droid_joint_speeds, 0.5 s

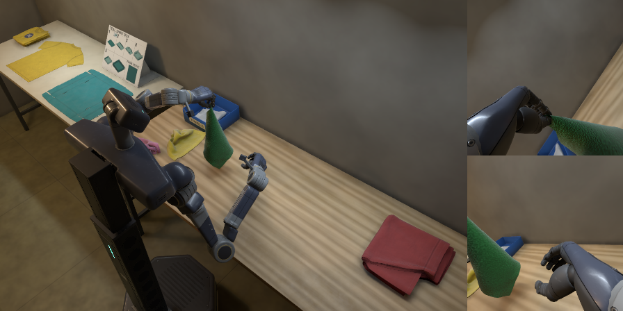R joints 75 34 -61 109 77 -69 20, 480 -181 1013, 8 79 -61, 99 1 14, 31, tips 15 23 124, 21 70 125, 4 70 125, -13 71 122, -27 73 109. L joints 21 90 -54 111 40 -102 43, 507 51 1204, 46 11 -88, -85 34 -41, 0, tips 14 -42 125, 20 -52 126, 4 -52 125, -12 -47 122, -28 -49 109. Torso joints 574. Base. Camera -456 -1073 2305, 50 52 -69, 68 -73 -6

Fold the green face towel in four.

[0.00, 0.00, 0.00, 0.00, 0.00, 0.00, 0.00, 0.67, 0.000, 0.000, 0.000, 0.000, 0.000, 0.000, 0.000, 0.000, 0.000, 0.000, 0.000, 0.000, 0.000, 0.000, 0.000, -0.09, 0.20, -0.16, -0.13, 0.05, -0.11, -0.26, 0.99, 0.000, 0.000, 0.000, 0.000, 0.000, 0.000, 0.000, 0.000, 0.000, 0.000, 0.000, 0.000, 0.000, 0.000, 0.000, -0.002, 0.000, 0.000, 0.000]
